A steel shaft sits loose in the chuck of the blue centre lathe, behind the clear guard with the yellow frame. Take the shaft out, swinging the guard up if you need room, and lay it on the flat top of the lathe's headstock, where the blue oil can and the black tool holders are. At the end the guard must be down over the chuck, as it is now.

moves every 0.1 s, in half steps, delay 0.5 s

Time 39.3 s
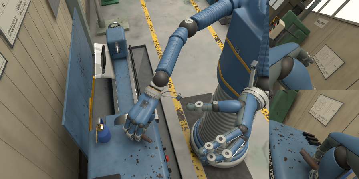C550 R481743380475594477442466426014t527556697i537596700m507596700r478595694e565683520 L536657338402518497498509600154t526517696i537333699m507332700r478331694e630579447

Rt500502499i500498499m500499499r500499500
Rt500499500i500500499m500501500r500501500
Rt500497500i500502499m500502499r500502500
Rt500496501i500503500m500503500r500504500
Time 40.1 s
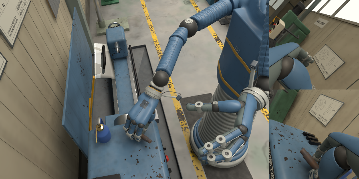C550 R481743381475594477442467425014t527558697i537598700m507597700r478593694e565683520 L536657338402518497498509600154t526517696i537333699m507332700r478331694e630579447

Rt499483502i499500500m500501500
Rt499484502i500497500m500498500
hold
R506504508t500486502
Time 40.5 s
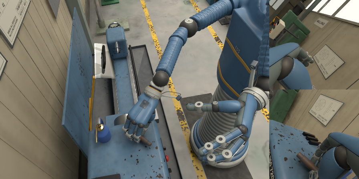C550 R481743380475594477442467425027t527553696i537606700m507605699r478602694e565683520 L536657338402518497498509600154t526517696i537333699m507332700r478331694e630579447

Rt500486503
R506502508
R506490508t500487503
R506474508t500488503
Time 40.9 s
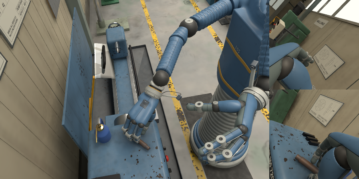C550 R481743380475594477442466425037t526545696i537608699m507608699r478608694e565683520 L536657338402518497498509600154t526517696i537333699m507332700r478331694e630579447

R509448511498500501500
R513424514497500503500t500496501
R526410528495500504500t500508499
R539410544495500504500t500511498
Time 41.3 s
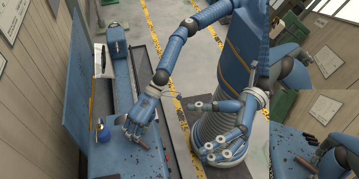C550 R481742380475594477442467425040t526542697i537607699m507607699r478608694e565683520 L536657338402518497498509600154t526517696i537333699m507332700r478331694e630579447

R552414558494500505500t500509498e462456583
R562412569492500506500t500505499e461464594
R566416574492500506500
R562426569495498504500
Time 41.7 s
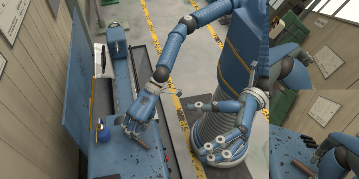C550 R482733381474593476443465426048t526533700i537607699m507607699r478608694e562677524 L536657338402518497498509600154t526517696i537333699m507332700r478331694e631579447

R551442554496498502500
R533466534
hold
hold
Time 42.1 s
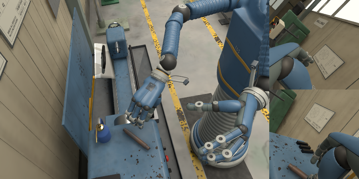C550 R490718391468590471444457429039t527542698i537607699m507607699r478608694e555668543 L536657338402518497499509600154t526517696i537333699m507332700r478331694e631579446

hold
hold
hold
hold
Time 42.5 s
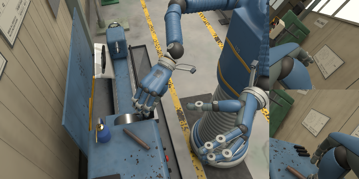C550 R496711397467589468445455430038t527543698i537607699m507607699r478608694e552665552 L536657338402518497498509600154t526517696i537333699m507332700r478331694e630579446

hold
R502498505
R502498505
hold
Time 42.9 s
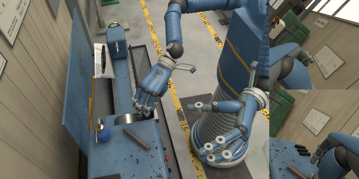C550 R496711397468590469445456429038t527543698i537607699m507607699r478608694e553664552 L536657338402518497498509600154t526517696i537333699m507332700r478331694e630579446

hold
hold
hold
Rt500495501i499507502m501495498r500499499
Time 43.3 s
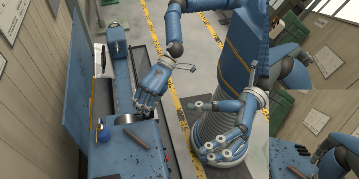C550 R496711398468590469445456429038t527543698i537607699m507607699r478608694e553664552 L536657338402518497498509600154t526517696i537333699m507332700r478331694e630579446

Rt499478503i496522504m502477481r501485492
Rt500458502i493542502m503463451r503460462
Rt501453498i492543497m502474441r503461437
Ri493533494m502490449r503479432
Rt500481496m501500474r501498458
Ri499507498m501500488r500502482
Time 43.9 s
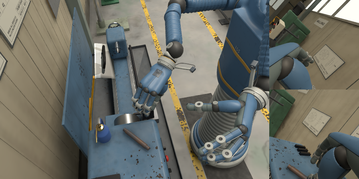C550 R496711398468590469445456429040t526542698i537609700m507606699r478607694e552664552 L536657338402518497498509600154t526517696i537333699m507332700r478331694e630579446

Rt500495499r500500494
hold
Rm500500499
R504494505t500504501i500497501r500500499
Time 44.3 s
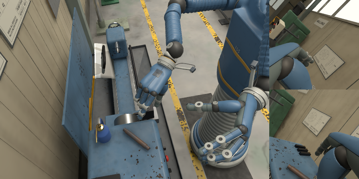C550 R496711398468590469445456429098t527492698i528660699m510570632r481563626e552664552 L536657338402518497498509600154t526517696i537333699m507332700r478331694e630579446

R504476514498502501500t500512502i500489503
R503452525496504500500t500515501i500489502e499492512
R500422539491506500500t500511501i500488501e496482526
R498402549489508500500i500489499e498470534
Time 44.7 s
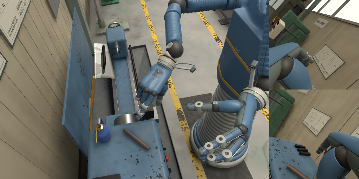C550 R496711398468590469445456429110t527482696i527667697m511570620r482564607e552664552 L536657338402518497498509600154t526517696i537333699m507332700r478331694e630579446

R495384557488510499500i500489500e500460539
R497374561487510499500t499503498i499488500e501458541
R496368563487512499500t500509499i500487500e504456542
R497368563487510499500t500510500i500489500e505454541
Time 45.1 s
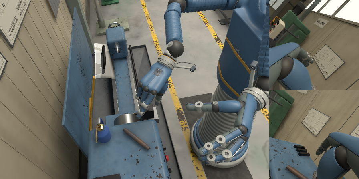C550 R496707399467589468444455431092t527495698i527655700m511570620r482564606e552662556 L536657338402518497498509600154t526517696i537333699m507332700r478331694e630579446

R494366564487512499500t500511500i500488500e507456541
R492366565487512499500t500511500i500488495e509456540
R488370571484512498500t500510500i502488489e508462542
R479374575482514499500t500510500i504488480e509466544
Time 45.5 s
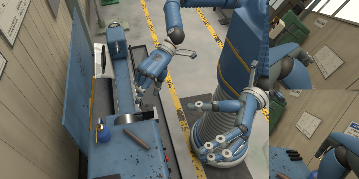C550 R495691407466587464441450437081t527499698i527642700m511570620r482564606e552657563 L536657338402518497498509600154t526517696i537333699m507332700r478331694e630579446

R464384586482516499500t500510497i503490484e506478548
R452394589479518498500t501510493i501497492e504490549
R436410597478518499500t501510487i500497499e500506555
R424426600474520501500t502511481i500497500e498516554
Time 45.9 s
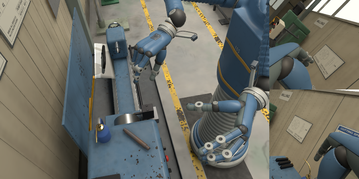C550 R493670416463584459437445445057t527514698i527624698m511570620r482564606e553649572 L536657338402518497498509600154t526517696i537333699m507332700r478331694e630579446

R414446602474520501500t501512485e495528553
R409462600474522501500t500504500i501496499m500500499r500500499e493538547
R408478594476520500500t500496504i500499500m499500500r500501500e491544539
R413488585477518502500t500500497e490548531
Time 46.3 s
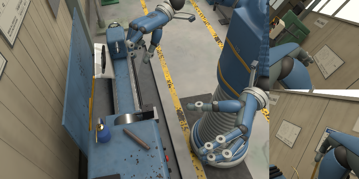C550 R488650429460579454432440457037t527527695i530610678m511570620r482564606e554644581 L536657338402518497498509600154t526517696i537333699m507332700r478331694e630579446

R426494570480516500500t501503494r500500501
R438496558483514501500t501504496
R463496539m501500500
Rt500502500
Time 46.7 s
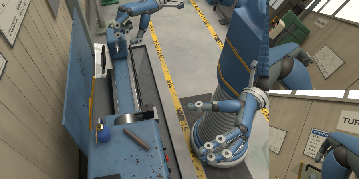C550 R474640444455572448428436473022t529541679i531607678m511570620r482564606e554647592 L536657338402518497498509600154t526517696i537333699m507332700r478331694e630579446

hold
hold
hold
hold
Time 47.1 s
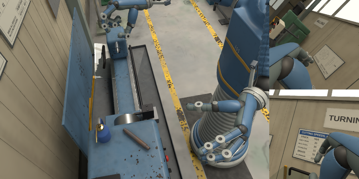C550 R459638457450566443426434489021t530541676i531607678m510570620r482565607e553654598 L536657338402518497498509600154t526517696i537333699m507332700r478331694e630579445

hold
hold
R501498502
R501498502
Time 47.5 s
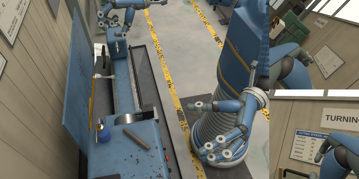C550 R458638458449565443426433491020t530543676i531607678m511570620r482565607e553654599 L536657338402518497498509600154t526517696i537333699m507332700r478331694e630579445

hold
hold
hold
hold
R497506497
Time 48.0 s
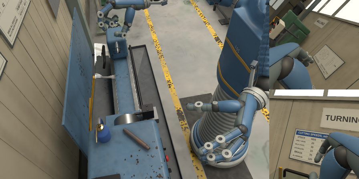C550 R457638458449565444426433491020t530543676i531607678m511570620r482565607e553654598 L536657338402518497498509600154t526517696i537333699m507332700r478331694e630579446

R488516488
R479530477
R473536468e488528453
R471540465e486534449
R471540465e487534447
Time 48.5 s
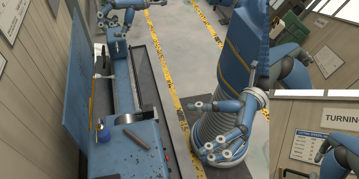C550 R457638458449565444426433491020t530543676i531607678m511570620r482565607e553654598 L536657338402518497498509600154t526517696i537333699m507332700r478331694e630579445

R474536470e489530450
R477532473e490530454
R484524479e493524459
R488518483
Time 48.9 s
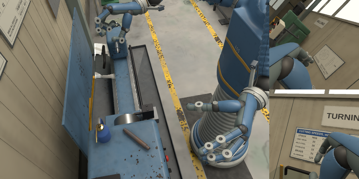C550 R453643454449565444426434490020t530543676i531607678m511570620r482565607e552656595 L536657338402518496498509600154t526517696i537333699m507332700r478331694e630579445

R494510492
hold
hold
hold
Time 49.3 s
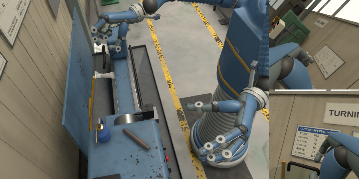C550 R448651447449565444426434490020t530543676i531607678m511570620r482565607e550661587 L536656338402518496498509600154t526517696i537333699m507332700r478331694e630579446

hold
hold
hold
hold
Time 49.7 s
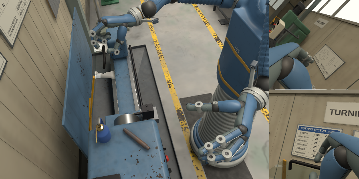C550 R446652446449565444426433491020t530543676i531607678m511570620r482565607e550662585 L536657338402518497498509600154t526517696i537333699m507332700r478331694e630579446

hold
Rt500505500i501495500
hold
Rt500504500i501495500
Rt500502500i500495500
Rt500502500i500495500
Rt500502500i501495500
Rt500503500i501495500
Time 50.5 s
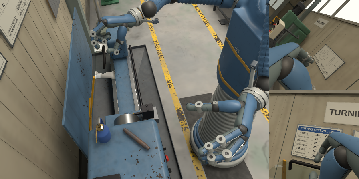C550 R446652446449565444426433491014t530546676i532603678m511570620r482565607e550662585 L536657338402518497498509600154t526517696i537333699m507332700r478331694e630579446

Rt500504500i501495500
Rt500504500i500495500
Rt500504500i500495500
Rt499504500i500495500
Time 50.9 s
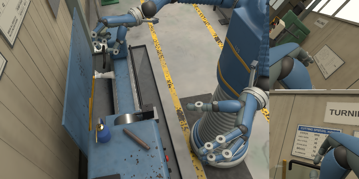C550 R446652446449565444426433491009t530549676i532598679m511570620r482565607e550662585 L536657338402518497498509600154t526517696i537333699m507332700r478331694e630579446

Rt500504500i501495500
Rt500502498i500497498r500500499
Rt501508496i501492495m500500496r500500496
Rt502514493i503487492m500499495r500500495
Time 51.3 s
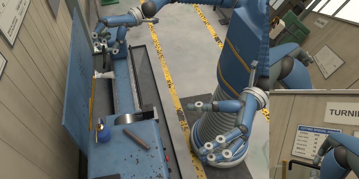C550 R446652446449565444426433491001t530554676i533591679m511570620r482565607e550662585 L536657338402518497498509600154t526517696i537333699m507332700r478331694e630579446

Rt502515494i503486492m500499495r500500495
R513498505t502515494i503485493m500500495r500500495
R527504507499500503500m500500495r500500495
R545512508498500505500m500500495r500501496
R561522510499500507500i502485492m500500495r500501496
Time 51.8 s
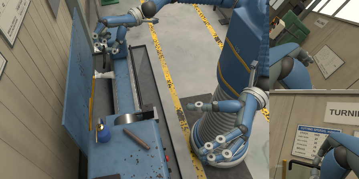C550 R446652446449565444426433491000t530556676i533588678m511570617r482565604e550662585 L536657338402518497498509600154t526517696i537333699m507332700r478331694e630579446

R576532512500500509500m500500495r500501496e496544526
R589542513500498511500m500500495r500501496e497556532
R601552516499498513500e498566534
R608564517499498513500m500502497r500502498e500568535
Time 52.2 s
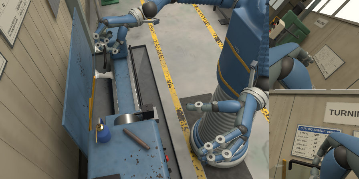C550 R448653446448564443426433491000t530557675i534588678m511569610r482565597e550662586 L536657338402518497498509600154t526517696i537333699m507332700r478331694e631579446

R613574517499498513500e503574536 Le479510496
R612580516499498513500m500502498r500502498e504578529
R610586516501498513500e507582530
R606592516501498513500
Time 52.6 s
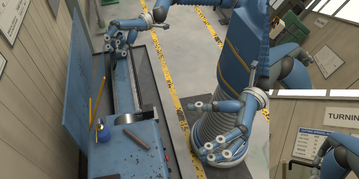C550 R461660448443559443432427493000t529557676i533588678m511569603r481567592e549672594 L536657338402518497498509600154t526517696i537333699m507332700r478331694e631579446

R601598516501498513500
R596602514499498513500e514586516
R592606514500498515500e517594514
R587610514500498515500e521598513
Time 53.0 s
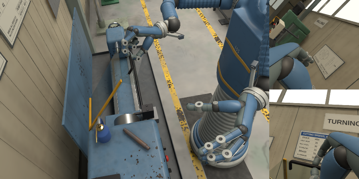C550 R477671449438553442438422494000t529557676i533588678m511572601r481569590e550681599 L536657338402518497498509600154t526517696i537333699m507332700r478331694e631579446

R581614514499498513500e525596511
R576618512501498513500e528594509
R569622513501498513500e532592508
R565624513499498513500t504516492e536590506
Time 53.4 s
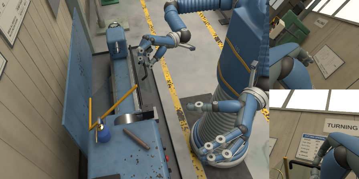C550 R494689452433546442447416495000t529556676i533588678m511572601r481569590e552700603 L536657338402518497498509600154t526517696i537333699m507332700r478331694e630579446

R558628511500498515500e537588505
R551630512500498515500e538584503
R546632510499500513500e539580498
R539634509499500513500e539574494
